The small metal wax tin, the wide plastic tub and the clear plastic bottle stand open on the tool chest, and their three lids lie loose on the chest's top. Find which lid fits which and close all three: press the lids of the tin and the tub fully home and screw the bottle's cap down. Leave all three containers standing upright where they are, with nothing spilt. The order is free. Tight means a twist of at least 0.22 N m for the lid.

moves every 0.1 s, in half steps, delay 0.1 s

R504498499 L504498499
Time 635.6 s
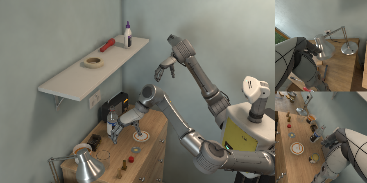C530 R551705656501600500408501461104t509490633i525612635m507613635r489613631e565631591 L492696494500600500592500539104t509510633i525388635m507387635r489387631e575682446

hold
Rr500489501
Rr499455493
Ri501500500r499437468
Rr500448443
Rr500477450
Rr501496474
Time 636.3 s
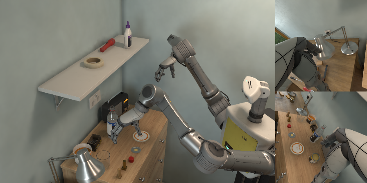C530 R551705656501600500408501461104t509490633i526612635m507613635r488547598e565631591 L492696494500600500592500539104t509510633i525388635m507387635r489387631e575682446

Rr501500492
Rr501500498
R497500494
R477506483499502504500
R441518463495506507500
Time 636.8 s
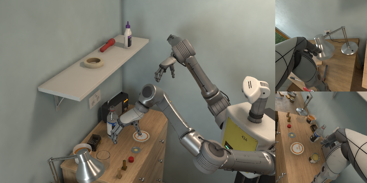C530 R550705656501600500408501461104t509490633i526612635m507613635r489543571e565631591 L492696494500600500592500539104t509510633i525388635m507387635r489387631e575682446

R401536437489510510500e454530455
R368558408482512513500e437548437
R349584381474518512500e429562424
R345614355467524509500e423580413
R356644337464528506500e421600401
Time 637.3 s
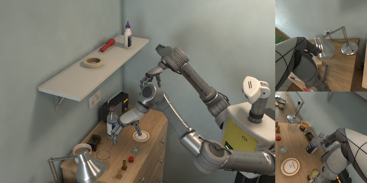C530 R522718637492599488405489471104t509490633i526612635m507613635r489543571e553640577 L492696494500600500592500539104t509510633i525388635m507387635r489387631e575682446

R383674329468530501500e425624387
R426688342485526496500e441638374
R469680373507516493500e463638370
R503658408523504490500e484630379
R524634435531496491500
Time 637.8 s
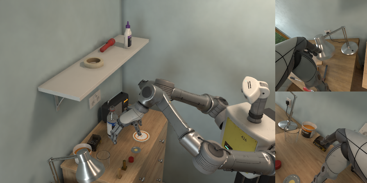C530 R495762597490596473401488495104t509490633i526612635m507613635r489543571e537670547 L492696494500600500592500539104t509510633i525388635m507387635r489387631e575682446

R533614454531492491500
R535592468527492492500
R531570479521494494500
R522544486513496496500
R513518492
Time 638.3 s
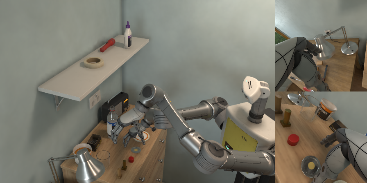C530 R502791586499600497401499488104t509490633i526612635m507613635r489543571e539695526 L492696494500600500592500539104t509510633i525388635m507387635r489387631e575682446

R506502497502498500500
hold
hold
hold
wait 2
R506496499
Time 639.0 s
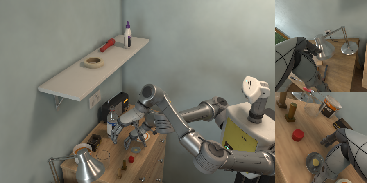C530 R503794585500600500401500486104t509490633i526612635m507613635r489543571e540697524 L492696494500600500592500539104t509510633i525388635m507387635r489387631e575682446

hold
R504496499
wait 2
Rt501504501i500497501m500498500
R504500499t501507501i500494501m500494500
Rt502510500i500491500m500491500
R504504497502500500500t501509500i500490500m500490500
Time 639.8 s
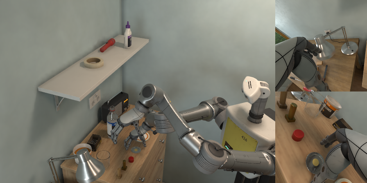C530 R504794585500600500401500486102t509492634i526611635m506612635r489543571e540697524 L492696494500600500592500539104t509510633i525388635m507387635r489387631e575682446

R504508497t501503500i500498499m500495500
R504510499t500502500i500498500m500496500
R504508499t500504500m500499500
R504508499t500510500i500496500m500496500r500500498
R504508499t500501500i499500500m500499500r500501500
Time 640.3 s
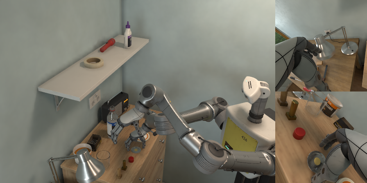C530 R504796585500600500401500486083t511502634i526601636m506601635r489543571e540699523 L492696494500600500592500539104t509510633i525388635m507387635r489387631e575682446

R502508500t500497500i500499500r500500501
R502508500r500500501
R502508500e497504505
R504510499
R504498499
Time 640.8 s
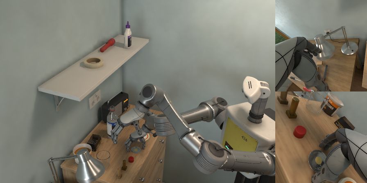C530 R504798585500600500401500486079t511503634i526599636m506599635r489543571e540701524 L492696494500600500592500539104t509510633i525388635m507387635r489387631e575682446

Ri500501500
Rm501500501
hold
hold
R504500497500500500500
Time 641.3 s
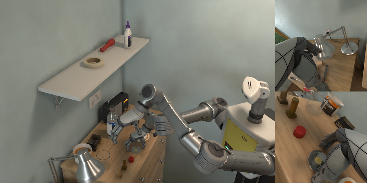C530 R504798585500600501401500486080t511503634i526600636m507599635r489544571e540701524 L492696494500600500592500539104t509510633i525388635m507387635r489387631e575682447

Rt500503500i500497500m500496500
Rt501504500i500496500m500495500
R504498499t501504500i500496500
Rt501504500i500496500m500495500
Rt501504500i500496500m500495500
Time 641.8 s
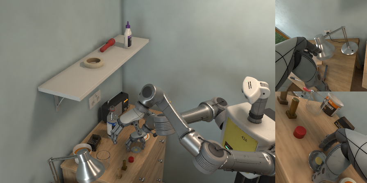C530 R504798585500600501401500487073t511507634i526596636m507596635r489544571e540701523 L492696494500600500592500539104t509510633i525388635m507387635r489387631e575682447

Rt501504500i500496500m500495500
Rt501504500i500495500m500495500
Rt501504500i500496500m500495500
Rt501504500i500495500m500495500
Rt500499500i500495500m500499500
Rt500499500i500499500m500501500
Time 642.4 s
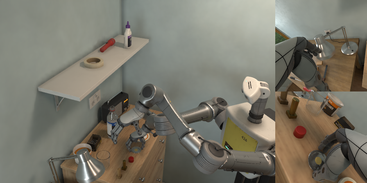C530 R504798585500600500401500486060t512512634i526588636m507588635r489544571e540700524 L492696494500600500592500539104t509510633i525388635m507387635r489387631e575682447

Rt500508500i500497500m500496500r500500499
Rt501509500r500500498
Rt500508499m500496499r500500497
Rt500508499i499496499m500495499
Rt500508499i499495499m500494499
Rt500508499i499495499m500494499r500501498
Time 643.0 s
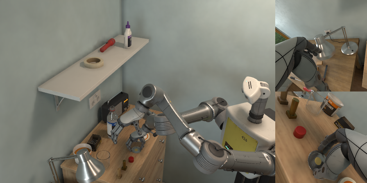C530 R504797585500600500401500486052t513517634i525584635m507586635r489544568e540700524 L492696494500600500592500539104t509510633i525388635m507387635r489387631e575682447

Rt500510499i500496500
Rt500511499i500496500m500493499
R502488500t500512499i500496500r500500499
R502462502t501513499m500492499r500500499
R502444522t501514498i500495499m500491498
R501446555t501515497r500500499e478468542
R499456581t501516497i499494499m499490498r500500499e464476565
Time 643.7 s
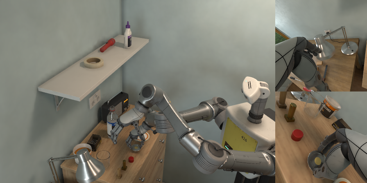C530 R504791587500600501401500486050t513518634i526582635m507586636r489544566e540696524 L492696494500600500592500539104t509510633i525388635m507387635r489387631e575682447

R497462594t501518497i499493499r500501498e460484579
R497464596t501519496m499489497
R497462594t501520496i499492499m500488497
R499462593t501521496i499491499r500500499
R499466593t501522496m499487497e475496583
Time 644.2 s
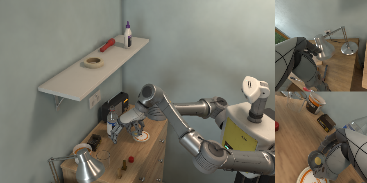C530 R502781611500600500401500486050t513518634i525582635m507586635r489545564e531692544 L492696494500600500592500539104t509510633i525388635m507387635r489387631e575682446

R499470595t502524496i499490499r500500499e478498589
R498476598t502525495i499490498m499486497e482502586
R498484598t502526494i499489498
R497488596t502527494m500485496r500501499
R499492591t502528493i499488498m500484496
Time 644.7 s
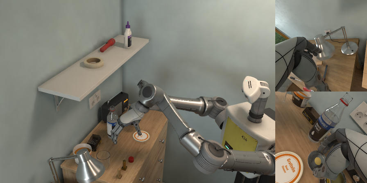C530 R501775634500600500401500486050t513518634i525582635m507586636r489545563e525691567 L492696494500600500592500539104t509510633i525388635m507387635r489387631e575682446

R499494583500502502500t502529493r500501499e496516578
R499498569t502530492i499487497m499483495r500500499e500512565
R501498555t502530492
R502496534t502530492r500500499
R502496514t502531492
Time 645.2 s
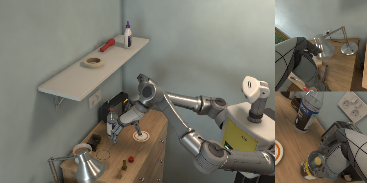C530 R500774657500600499401500487050t513518634i526582635m507586636r489546561e525695586 L492696494500600500592500539104t509510633i525388635m507387635r489387631e575682446

R502498502t502531492
Rt502531492
Rt502531492
R502500498t502531492
R498506498t502531492
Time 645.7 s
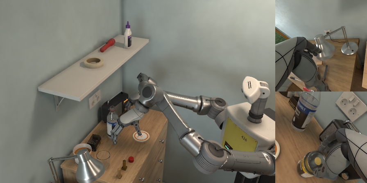C530 R500774659500600500401500487050t513518634i526582635m507586636r489546560e525695588 L492696494500600500592500539104t509510633i525388635m507387635r489387631e575682446

R496512499t502531492
R498514498t502531492
R502512498t502531492
R504508497t502531492
R504506497t502531492
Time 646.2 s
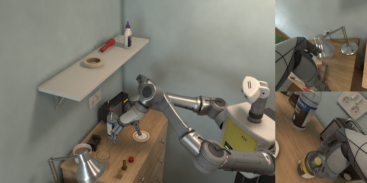C530 R499777659500600500401500487050t513518634i526582635m507586636r489546560e524697588 L492696494500600500592500539104t509510633i525388635m507387635r489387631e575682446

R504504499t502531492
R504504499t502531492
R504504499t502531492
R504506497t502531492
R504508497500500498500t502531493
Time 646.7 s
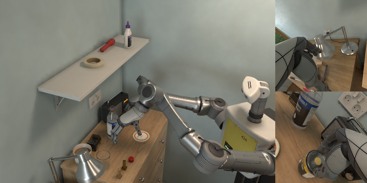C530 R499779659500600500401500487050t513518634i526582635m507586636r489546560e524699588 L492696494500600500592500539104t509510633i525388635m507387635r489387631e575682446

R502512498t502531493
R502516498t502530493
R504516497t502530492
R504518499t502531492i499487498
Rt502531492
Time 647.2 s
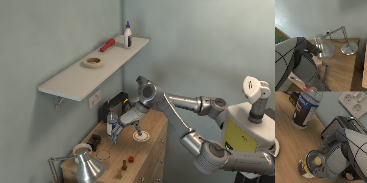C530 R499780659500600500401500487050t513518634i525582635m507586635r489546560e524699588 L492696494500600500592500539104t509510633i525388635m507387635r489387631e575682446

Rt502531492
Rt502530492
Rt502530492
Rt502530492
R504514497t502526495i499490499m500487497
R504504497t498505502i500506503m500502501r500498504
R504498497t496481501i500521502m500520501r500497507
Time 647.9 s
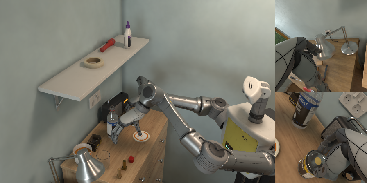C530 R499780659500600500401500487050t513518634i525582635m507586635r489546561e524700589 L492696494500600500592500539104t509510633i525388635m507387635r489387631e575682447

Rt496472499i500527500m500525500r500499506
Rt495468496i500528497m500522499r500499506
Rt498485497m500509499r500499505
R504480497t500497499i500504499e501486496
R506454497e503472495
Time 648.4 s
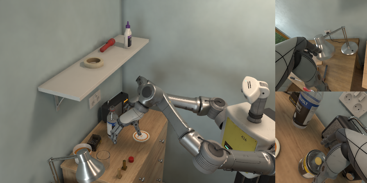C530 R499780659501600500401501487104t509488632i525613635m507612636r489543571e524699588 L492696494500600500592500539104t509510633i525388635m507387635r489387631e575682446

R518440485e503466483
R539444463500502502500e504462461
R551464439500504502500e503468441
R547488417e503480431
R537508405498504500500e505486418
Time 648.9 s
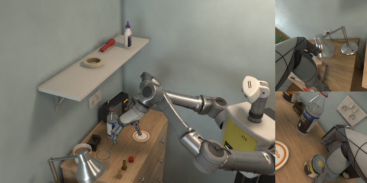C530 R506768650499600500401499489104t509490633i525613635m507612636r489543571e525690580 L492696494500600500592500539104t509510633i525388635m507387635r489387631e575682446

R526520400e507498416
R520526399e510502409
R518528400e512508413
R518536414500500500500e512514427
R515548441500502500500
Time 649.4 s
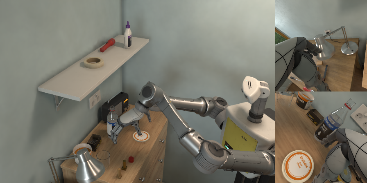C530 R512774624499600500400499491104t509490633i525613635m507612636r489543571e527688558 L492696494500600500592500539104t509510633i525388635m507387635r489387631e575682446

R511556468
R504552489498500500500
R504538497
R502516500
hold
